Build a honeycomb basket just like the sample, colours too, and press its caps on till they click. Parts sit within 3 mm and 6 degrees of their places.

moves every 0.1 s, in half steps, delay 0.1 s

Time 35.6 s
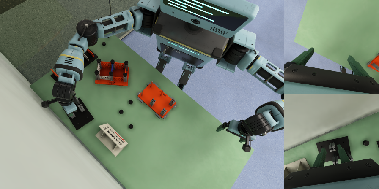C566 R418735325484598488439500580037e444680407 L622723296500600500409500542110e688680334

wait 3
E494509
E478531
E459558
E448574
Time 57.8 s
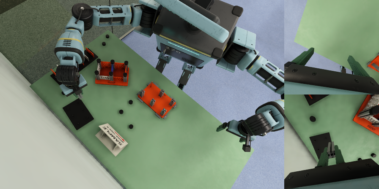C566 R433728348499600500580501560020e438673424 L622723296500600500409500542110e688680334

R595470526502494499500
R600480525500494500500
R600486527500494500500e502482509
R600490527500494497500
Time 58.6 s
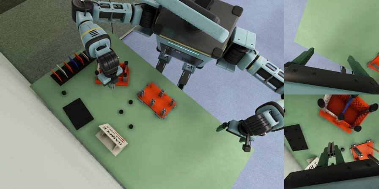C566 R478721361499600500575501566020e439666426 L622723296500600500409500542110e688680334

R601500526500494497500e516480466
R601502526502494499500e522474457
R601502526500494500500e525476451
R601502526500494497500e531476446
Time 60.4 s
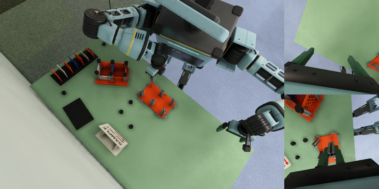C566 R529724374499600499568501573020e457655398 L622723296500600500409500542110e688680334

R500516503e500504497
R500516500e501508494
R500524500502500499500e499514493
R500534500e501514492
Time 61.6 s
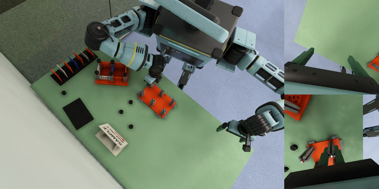C566 R528746374499600500568501573020e458667391 L622723296500600500409500542110e688681334

hold
R501502502500500500515
R501502502500500500508
hold
hold
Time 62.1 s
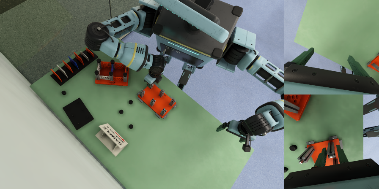C566 R529747375499600500568501573028e458667391 L622723296500600500409500542110e688681334

R499488498
R499470498
R487448500e490466526
R465432505e470460552
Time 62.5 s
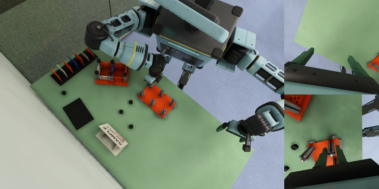C566 R529744374499600500568501573028e458666392 L622723296500600500409500542110e688681334

R439436508e454470576
R416454511
R405472513
R400484514
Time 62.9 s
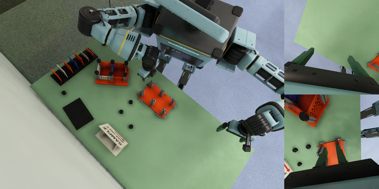C566 R514730376500600500568500573028e445661414 L622723296500600500409500542110e688681334

R399492515
R398496514e464526601
R395500513e474524598
R396500515
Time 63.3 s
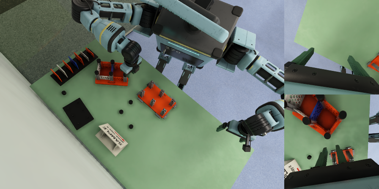C566 R491728380500600500568500573028e436667436 L622723296500600500409500542110e688680334

R398500514
R398502514
R398502514
R398500514
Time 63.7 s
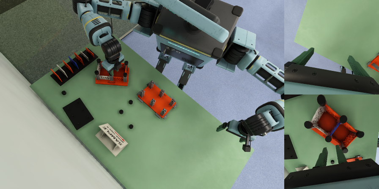C566 R471728382500600500568500573028e434673450 L622723296500600500409500542110e688680334

R398500514
R398500514
R398500514
R396500515
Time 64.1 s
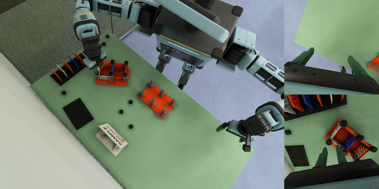C566 R449728386500600500568500573028e435679461 L622723296500600500409500542110e688680334

R398500514
R398502514501500502500e504500505
R398504514e503494500
R398504514
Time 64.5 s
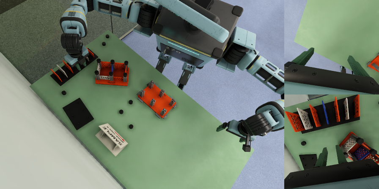C566 R426728389501600500568500573028e435681465 L622723296500600500409500542110e688680334

R399508512
R401514511
R417518508
R445522506
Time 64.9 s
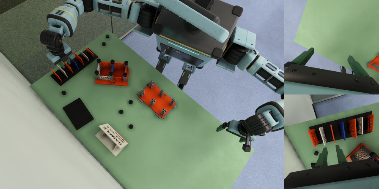C566 R404730392501600500568499573028e435680462 L622723296500600500409500542110e688680334

R471520503
R489512499
hold
hold
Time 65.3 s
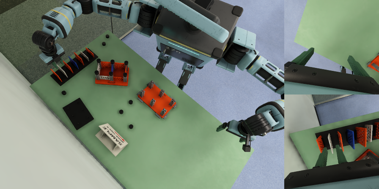C566 R396734393500600500568500573028e434681460 L622723296500600500409500542110e688680334

hold
hold
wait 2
R499512498
R497526497
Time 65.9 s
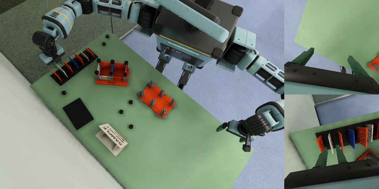C566 R396734393500600500568500573028e434681460 L622723296500600500409500542110e688680334

R499538498
R500542500
R500538500
R500528500
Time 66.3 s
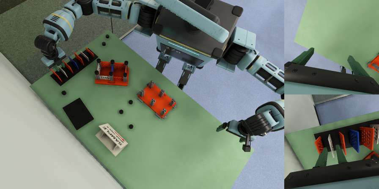C566 R396742393500600500568500573028e434683459 L622723296500600500409500542110e688680334

R500514500
hold
hold
R500500500500500500472
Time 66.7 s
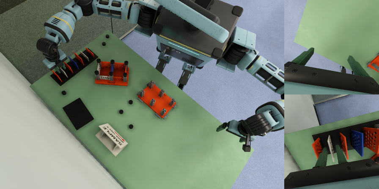C566 R396745393500600500568500573028e434683459 L622723296500600500409500542110e688680334

hold
hold
hold
R500496500
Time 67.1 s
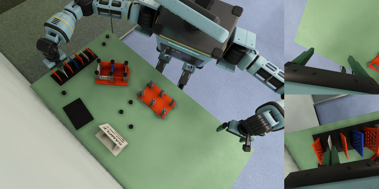C566 R396745393500600500568500573003e434683459 L622723296500600500409500542110e688680334

R500476500
R504454499500502500500
R519430492500512500500e501480504 Le502500499
R537416485500522500500e504476502
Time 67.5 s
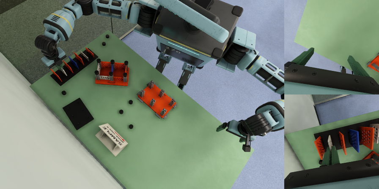C566 R397736392500600500571500570003e434681460 L622723296500600500409500542110e688681334

R564426477500526500500e503480503
R584446473502528499500
R594458467500530500500
R600470465500530500500
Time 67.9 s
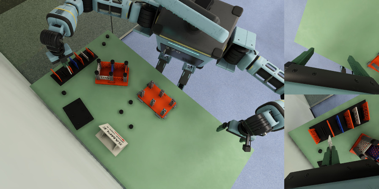C566 R414723386499600500584501554003e435677460 L622723296500600500409500542110e688681334

R602476464499530498500
R602482464500530497500
R605488464500528497500e500474469
R605490464499528498500e501474463
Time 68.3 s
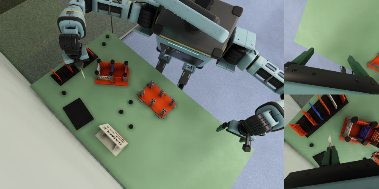C566 R434719379500600500593500536003e434676456 L622723296500600500409500542110e688681334

R605492464500530500500e502476455
R605496464500530500500e504474445
R603494462499530498500e507470442
R603496462499530498500e511470434
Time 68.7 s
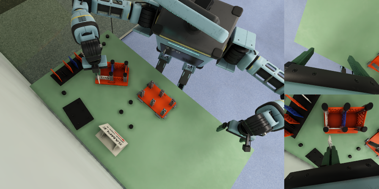C566 R460717370499600500599501512003e435668443 L622723296500600500409500542110e688681334

R603500465499530498500e516470431
R603500465499528498500e520470427
R605500464499528498500e527468422
R605500464499530498500e534466418
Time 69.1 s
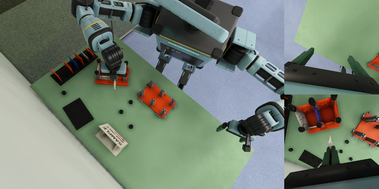C566 R483717363500600499599500490003e440661427 L622723296500600500409500542110e688681334

R603500465500530500500e540470416
R603502465500530500500e547472415
R603504465500530497500e554472420
R603502462499530498500
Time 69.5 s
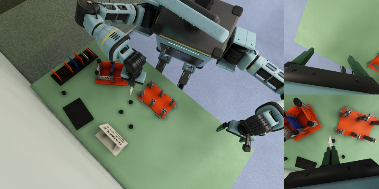C566 R506717355500600500594500467003e451654408 L622723296500600500409500542110e688681334

R603502462500530500500
R603504465499528498500
R603506465499528498500
R603506465500530500500e585484436
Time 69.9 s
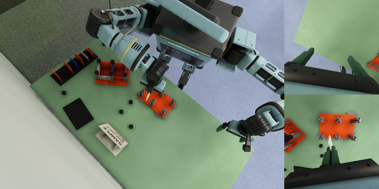C566 R526718348500600500586500450003e462651395 L622723296500600500409500542110e688681334

R602510464500530500500e591486441
R596514466499526498500
R575518475499516498500
R549518484
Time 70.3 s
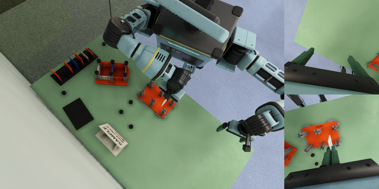C566 R549721340500600500574500432003e485649380 L622723296500600500409500542110e688681334

R522512492
R506504498
hold
hold
hold
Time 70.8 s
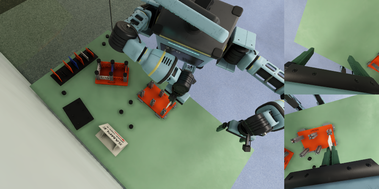C566 R552722339500600500574500432003e488650378 L622723296500600500409500542110e688681334

R499500498500502500500
hold
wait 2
R498514501
R500528503
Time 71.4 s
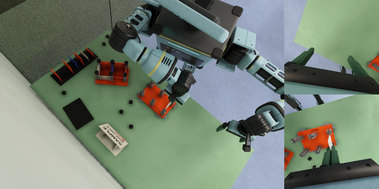C566 R552723339500600499573499432003e488651378 L622723296500600500409500542110e688681334

R501526502
R502520499
R500528500
R498542501
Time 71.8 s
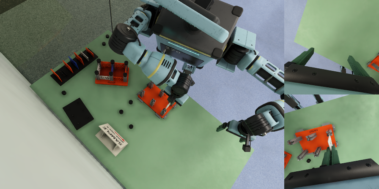C566 R552728339500600500573500432003e488653377 L622723296500600500409500542110e688681334

R500554500
R500560500
R501554502
R501542502
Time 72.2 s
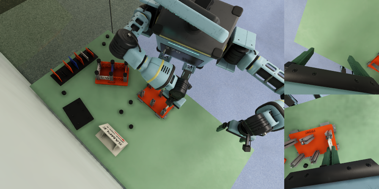C566 R552739339500600500573500432003e488658374 L622723296500600500409500542110e688681334

R500524500
hold
hold
R500504500501502502519
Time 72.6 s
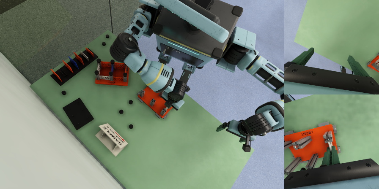C566 R552744339500600499573499432003e489661373 L622723296500600500409500542110e688681334

hold
R500504500500500500500
hold
R500496500
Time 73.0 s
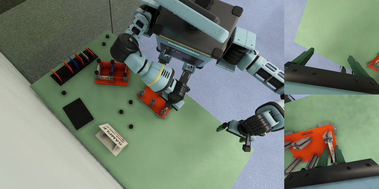C566 R552745339500600500573500431022e489661373 L622723296500600500409500542110e688681334

R497476500
R491456502
R462446510
R430446518500498500500
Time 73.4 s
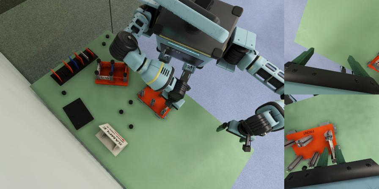C566 R551740339500600500573500431022e488659374 L622723296500600500409500542110e688681334

R406456524500488500500e422470556
R399470528500476500500
R397480529500470500500
R396486530501468502500
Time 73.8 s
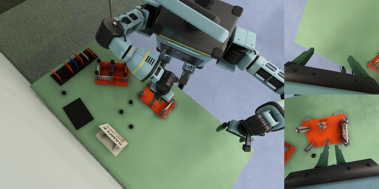C566 R532730344500600499579499438022e472653386 L622723296500600500409500542110e688681334

R396490530501468502500
R395492529501468502500
R395492529500468500500e438514579
R395494529500468500500e445514581
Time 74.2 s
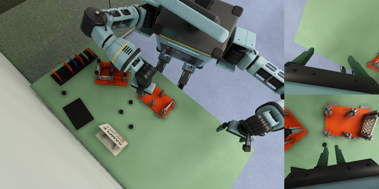C566 R509728351500600499591500459022e454656401 L622723296500600500409500542110e688681334

R395496529501468502500
R396496528501468502500
R396498530501470502500
R395498529500470500500
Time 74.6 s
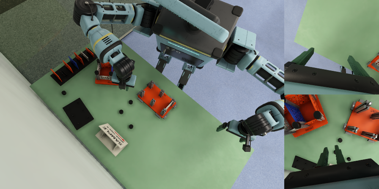C566 R483727358500600500599500486022e440662424 L622723296500600500409500542110e688681334

R395500529500468500500e477520573
R395500529501468502500
R395500529501468502500
R395502529500468500500
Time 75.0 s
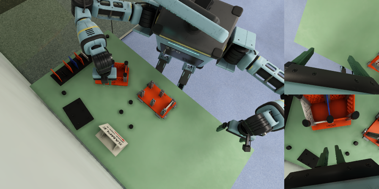C566 R460726365500600500600500509022e436668439 L622723296500600500409500542110e688681334

R396502530500468500500
R396502530501468502500
R395504529501468502500e498510532
R396504528498468501500
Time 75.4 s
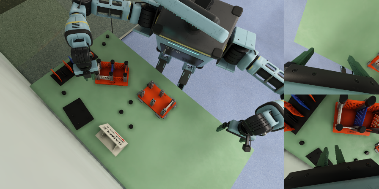C566 R440727371500600500595500530022e434672447 L622723296500600500409500542110e688681334

R395504529498468501500
R395508529501468502500
R395510529501468502500
R396514528501468502500
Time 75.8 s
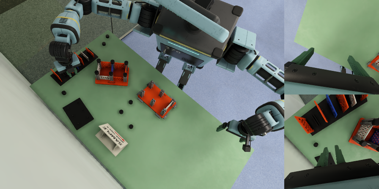C566 R416728377500600500585500552022e434675452 L622723296500600500409500542110e688681334

R399520528500468500500
R405524526500470500500e501500479
R428528520500480503500
R456526510
